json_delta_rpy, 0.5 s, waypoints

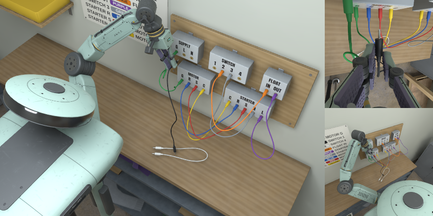R 645 -71 417, 11 -36 -93, 0 -93 36, 11. Base. Camera -238 -639 1410, 52 37 -77, 56 -83 -1

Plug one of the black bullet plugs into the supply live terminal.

{"arm": {"position": {"x": 35.4, "y": 0.8, "z": -10.9}, "rotation": {"roll": 0.9, "pitch": -0.6, "yaw": 0.5}, "grip": 0.00}, "base": {"forward": 0.0, "left": -0.2, "turn_left": 0.0}}
